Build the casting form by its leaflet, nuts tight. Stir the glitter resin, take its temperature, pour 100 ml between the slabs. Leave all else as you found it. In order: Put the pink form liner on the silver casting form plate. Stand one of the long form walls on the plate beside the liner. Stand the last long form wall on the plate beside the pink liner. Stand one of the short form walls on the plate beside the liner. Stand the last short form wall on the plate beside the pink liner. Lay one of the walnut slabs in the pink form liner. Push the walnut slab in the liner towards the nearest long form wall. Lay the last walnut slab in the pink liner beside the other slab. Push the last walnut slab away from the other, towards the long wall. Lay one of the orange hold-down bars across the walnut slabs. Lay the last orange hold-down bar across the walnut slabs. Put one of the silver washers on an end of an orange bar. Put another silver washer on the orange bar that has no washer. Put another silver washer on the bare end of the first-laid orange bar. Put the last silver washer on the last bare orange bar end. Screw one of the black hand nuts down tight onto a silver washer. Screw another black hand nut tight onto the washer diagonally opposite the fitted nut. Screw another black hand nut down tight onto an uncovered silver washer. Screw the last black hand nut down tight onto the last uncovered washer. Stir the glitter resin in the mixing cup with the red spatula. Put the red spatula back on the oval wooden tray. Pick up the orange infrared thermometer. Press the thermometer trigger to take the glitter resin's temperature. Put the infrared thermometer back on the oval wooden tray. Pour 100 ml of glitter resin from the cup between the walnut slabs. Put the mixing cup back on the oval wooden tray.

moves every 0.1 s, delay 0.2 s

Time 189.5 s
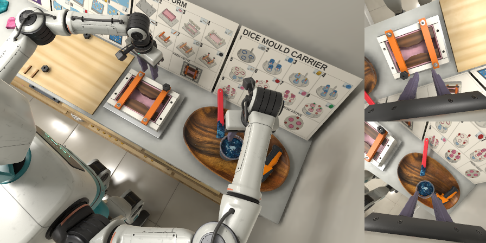C571 R541691301500600500600500499045e514627231 L463717376501600501419500558043e387651376

L452503536500460501500e458499512
L453502536500460501500e458498508
L452502537500460500500
L452502537500460500500
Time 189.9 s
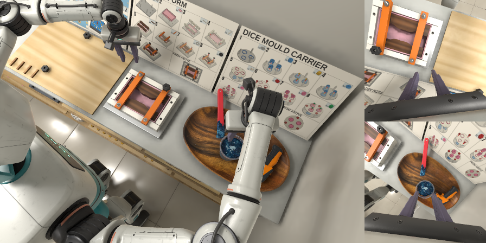C571 R541691301500600500600500499045e514626231 L442718392500600500400500501043e367651384

L452502537500460501500
L452503537499460501500
L453503537500460500500e470499498
L453503537500460500500
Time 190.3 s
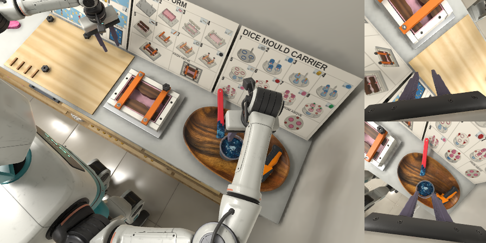C571 R541691301500600500600500499045e514627231 L421719408500600500417501444043e349652385

L453502536500460501500
L454505535500462501500
L460509531500467500500
L475515519500480500500
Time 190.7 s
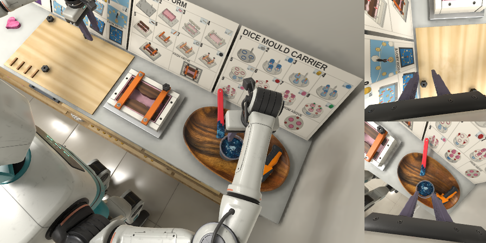C571 R541691301500600500600500499045e514627231 L400721425500600500465500406043e337653384

L491519507501492501500
L499513502
hold
hold
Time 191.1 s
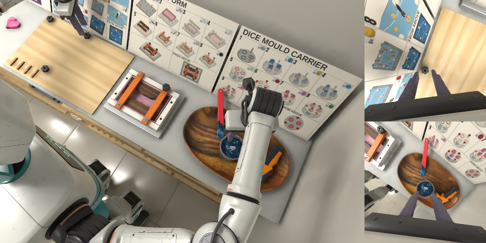C571 R541691301500600500600500499045e514627231 L389727434500600500498500400043e333656384

L501512499
L501523500
L500522500e502504500
L500514500
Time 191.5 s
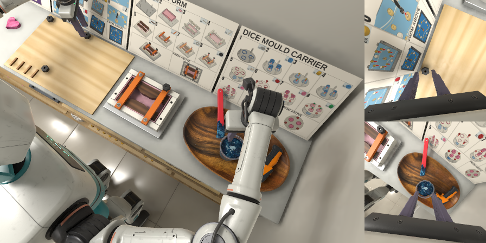C571 R541691301500600500600500499045e514627231 L389729434500600500498500400043e333657384

L500506500
hold
L500501500
L500500499500500500460
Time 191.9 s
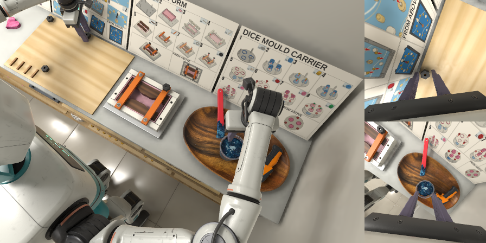C571 R541691301500600500600500499045e514627231 L389736434500600500498500400043e334658384

L500500500500500500460
L500500500500500500460
L500500500
hold
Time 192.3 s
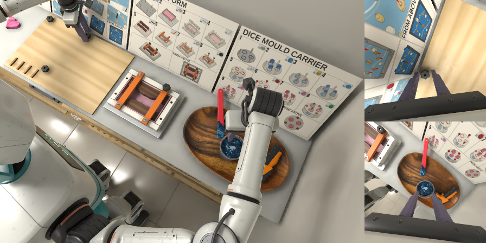C571 R541691301500600500600500499045e514627231 L389736434500600500498500400043e334659384

L500500500500500500490
L500500500500500500490
L500500500500500500490
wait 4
L500490500
L500478500
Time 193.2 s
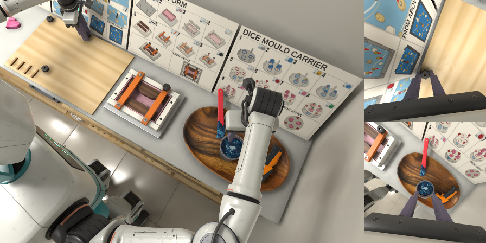C571 R541691301500600500600500499045e514627231 L389737434500600500498500400029e334659384

L501467499
L502460496500497500500
L508463484499488500500
L516472469499479500500
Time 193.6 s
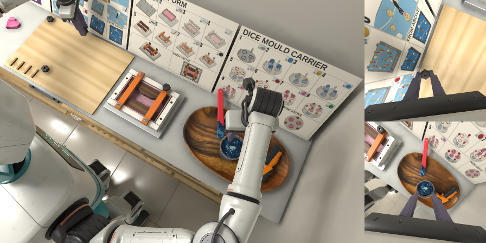C571 R541691301500600500600500499045e514627231 L389726433500600501498501400029e333656384

L523485457500470500500e496490498
L526495449499465500500
L528500446499463500500
L528501446499462500500
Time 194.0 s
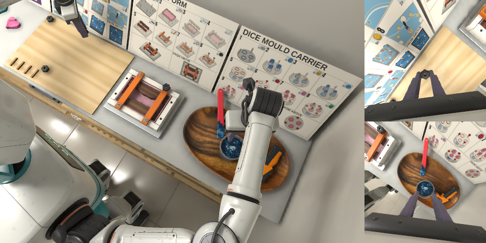C571 R541691301500600500600500499045e514627231 L397716419500600502534501406029e331651383

L529501446499462499500e514496503
L529501445498462499500e517493503
L529501445498462499500e522491503
L529501446499462499500e527493503
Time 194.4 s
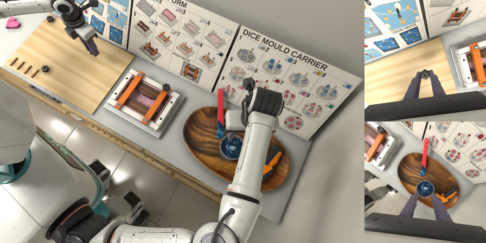C571 R541691301500600500600500499045e514627231 L409716395500600501579501439029e334650383

L529500446499462500500e530494503
L529500446499462499500e536492501
L528501446499462499500e538491499
L527501446499463500500e543491496
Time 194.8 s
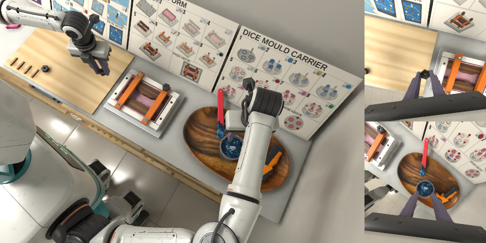C571 R541691301500600500600500499045e514627231 L421716371500600501600501492029e345646384

L527501448499464499500e543491493
L524503455499468499500
L514506473499480499500
L505508490
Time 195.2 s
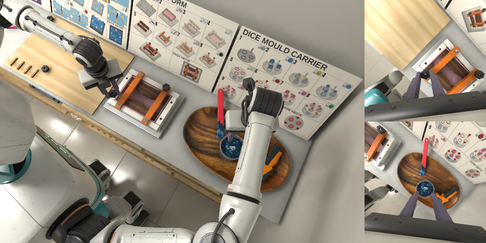C571 R541691301500600500600500499045e514627231 L432716348500600501589500545029e364642383

L501506499
L500502501500500500500
hold
hold
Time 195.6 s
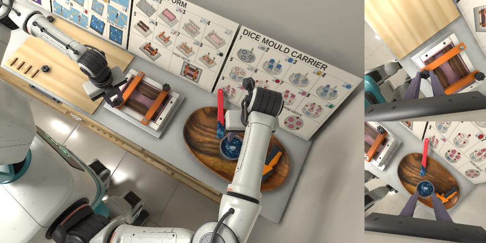C571 R541691301500600500600500499045e514627231 L435719344500600500584500555029e370642381

L500501500
L500502500
L500504500
L500505500
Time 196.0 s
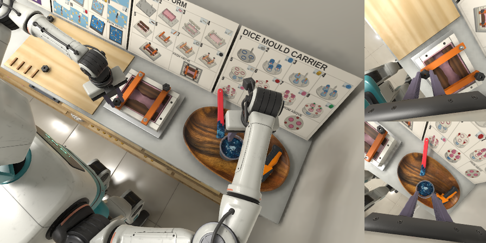C571 R541691301500600500600500499045e514627231 L435719344500600500584500555029e370642381

L500505500
L500504500
L500504500
L500504500
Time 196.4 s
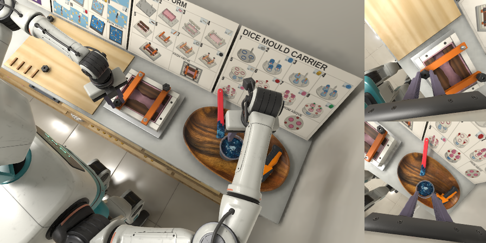C571 R541691301500600500600500499045e514627231 L435721344500600500584500555029e371643381

L500503500
hold
hold
L500501500500522500500
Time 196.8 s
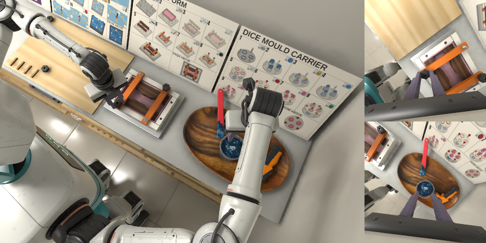C571 R541691301500600500600500499045e514627231 L435722344500600500584500555028e371644381

L500501500500545500500e500503501
L500501501500554500500
L500501501500555500500
L500501501500555500500
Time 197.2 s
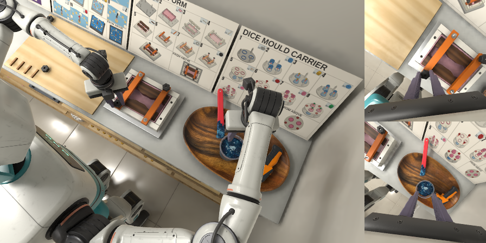C571 R541691301500600500600500499045e514627231 L435722344500600500599500514028e371644382

L501501501500555500500e501503500
L501501500500555500500
L501501500500555500500
L501501500500555500500
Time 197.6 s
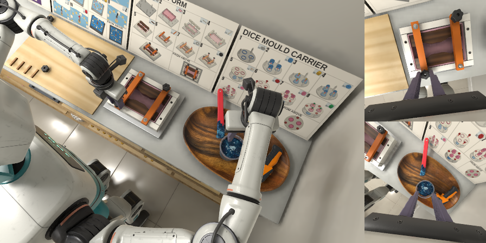C571 R541691301500600500600500499045e514627231 L435722344500600500577500436028e371647382

L501501500500555500500e501503500
L501501500500555500500
L501501500500555500500
L501501500500555500500e499502501
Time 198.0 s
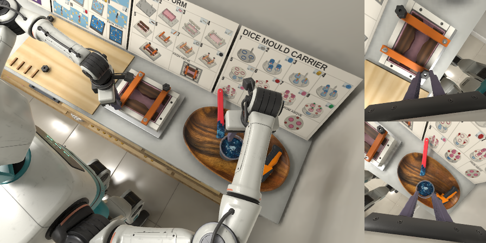C571 R541691301500600500600500499045e514627231 L435722344500600500505500400028e371649382

L501501500500555500500
L501501500500555500500
L501501500500555499500
L501501500500555499500e498503501
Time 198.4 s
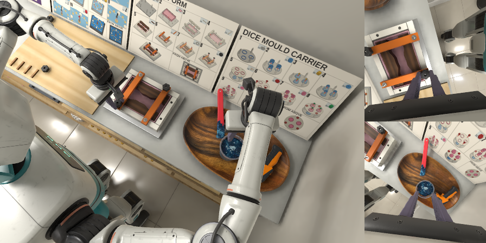C571 R541691301500600500600500499045e514627231 L435722344499600500429500429028e371650382

L501501500500555500500
L501501500500555500500
L500501500500555500500e500502500
L500501500500555500500
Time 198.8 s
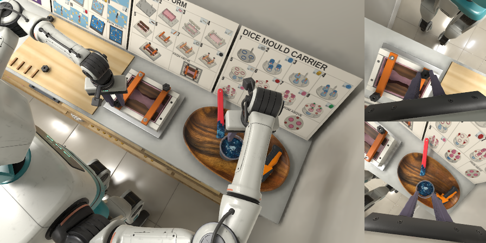C571 R541691301500600500600500499045e514627231 L435722344500600500400500505028e371652383

L500501500500555500500
L500501500500555500500e500501500
L500501500500555500500
L500501500500555500500
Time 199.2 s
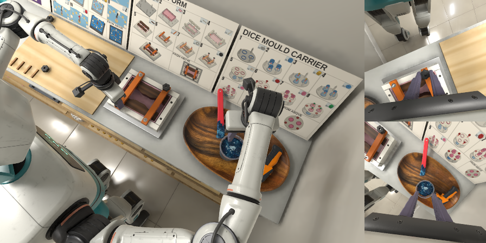C571 R541691301500600500600500499045e514627231 L435722344500600500436500577028e371653383

L500501500500551500510
L500500500500531500500
hold
L500500500500499500500
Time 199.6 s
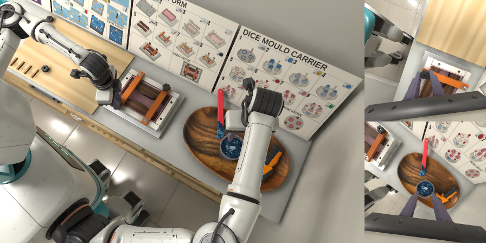C571 R541691301500600500600500499045e514627231 L435723344500600500507500600028e371654383

L500500500500493500500
L500500500500475500500e500497500
L500500500500456500500
L500500500500448500500
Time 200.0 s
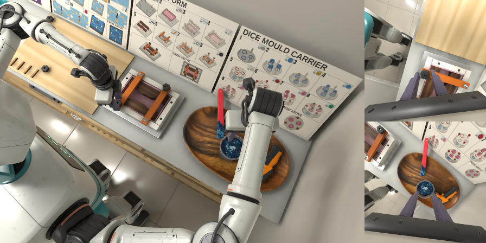C571 R541691301500600500600500499045e514627231 L435723344500600500501500600038e371654383

L500500500500446500500e499495500
L500500500500445500500
L500499500500446500500
L500500500500446500500
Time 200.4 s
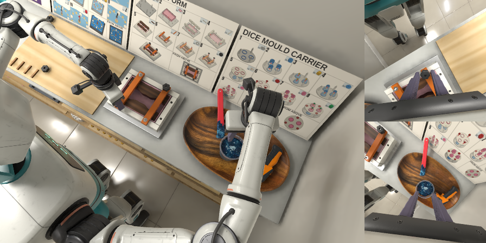C571 R541691301500600500600500499045e514627231 L435723344500600500430500571038e371653383

L500500500500445500500e500497500
L500500500500445500500
L500500500500446500500e501495499
L500501500500446500500
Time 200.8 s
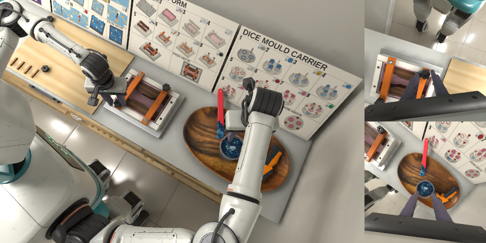C571 R541691301500600500600500499045e514627231 L435722344500600500400500497038e371652383

L500500500500446500500
L500499500500446500500e501496499
L500499500500446500500
L500500500500445500500
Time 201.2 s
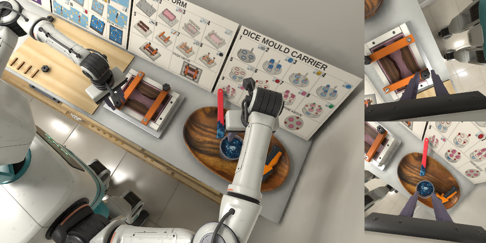C571 R541691301500600500600500499045e514627231 L435723344500600500434500425038e371651383

L500501500500445500500e501495499
L500500500500446500500
L500499500500446500500
L500500500500446500500e500494499
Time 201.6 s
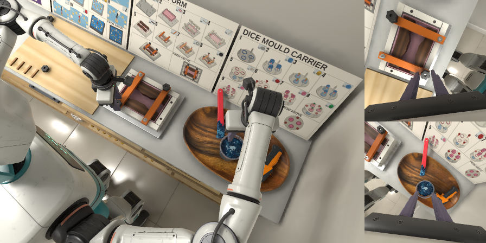C571 R541691301500600500600500499045e514627231 L435723344500600501511501401038e371649382

L500501500500446500500
L500500500500445499500
L500500500500445499500
L500500500499446500500e500495499
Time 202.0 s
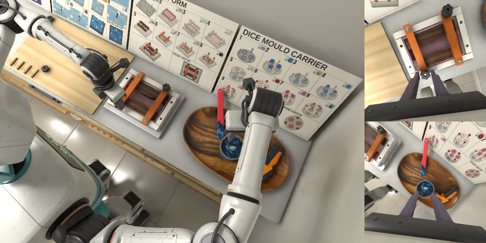C571 R541691301500600500600500499045e514627231 L435723344500600501580501440038e371647382

L500500500499446500500
L500500500500446500500
L500500500500449500462
L500500500500467500500e500495499
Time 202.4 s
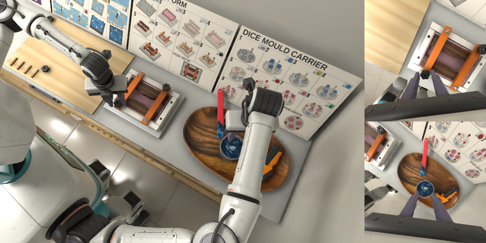C571 R541691301500600500600500499045e514627231 L435723344500600500598500518038e371645382

L500500500500487500500
hold
hold
hold
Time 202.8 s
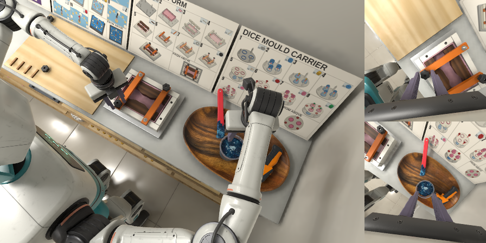C571 R541691301500600500600500499045e514627231 L435723344500600500583500556029e371643381

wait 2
L501500500500523500500
L501500500500547500500
L500500500500555500500e500505501
L500500500500555500500
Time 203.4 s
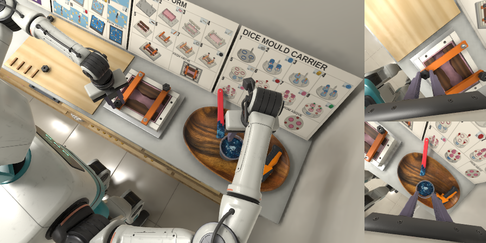C571 R541691301500600500600500499045e514627231 L435723344500600500590500544028e371644381

L500500500500555500500
L500500500500555500500e499503501
L500500500500555500500
L500500500500555500500
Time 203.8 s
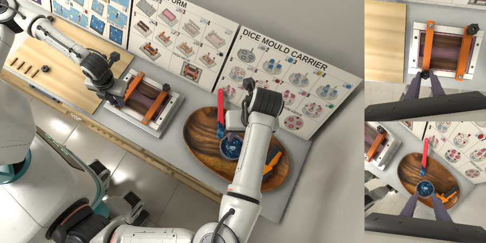C571 R541691301500600500600500499045e514627231 L435723344500600500593500463028e371647382

L500500500500555500500e501504500
L500500500500555500500
L500500500500555500500
L500500500500555500500e500501500
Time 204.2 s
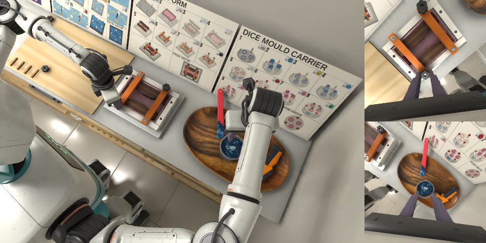C571 R541691301500600500600500499045e514627231 L435723344500600500535500406028e371648382

L500500500500555500500
L500500500500554500500
L500500500500554500500
L500500500500555500500e501503500
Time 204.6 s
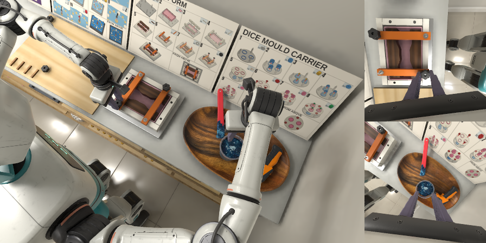C571 R541691301500600500600500499045e514627231 L435723344500600500454500411028e371650383

L500500500500555500500
L500500500500555500500
L500500500500555500500e502501499
L500500500500555500500
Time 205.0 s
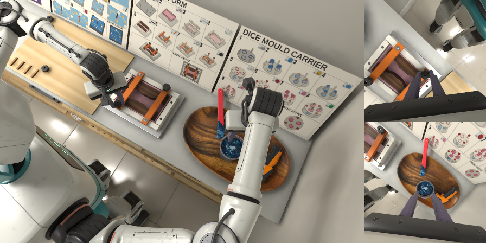C571 R541691301500600500600500499045e514626231 L435723344500600500404500473028e371652383

L500500500500555500500
L500500500500555500500
L500500500500555500500e500499500
L500500500500555500500
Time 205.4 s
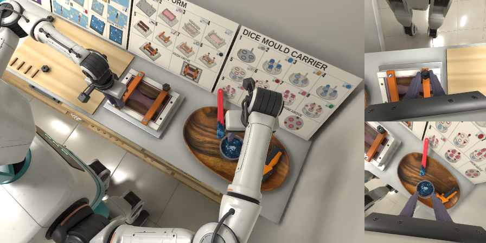C571 R541691301500600500600500499045e514627231 L435723344500600500415500553028e371653383

L500500500500555500500
L500500500500551500510
L500500500500531500500
hold
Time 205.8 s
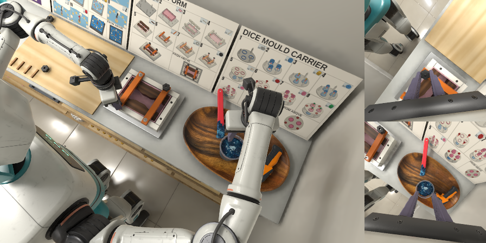C571 R541691301500600500600500499045e514627231 L435723344500600500482500598028e371654383

L500500500500500500500
L500500500500494500500
L500500500500475500500
L500500500500456500500e499495500
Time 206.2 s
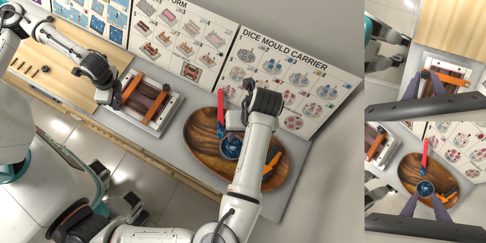C571 R541691301500600500600500499045e514627231 L435723344500600500509500600038e371655383

L500500500500447500500
L500500500500446500500
L500500500500446500500
L500500500500446500500e501495499
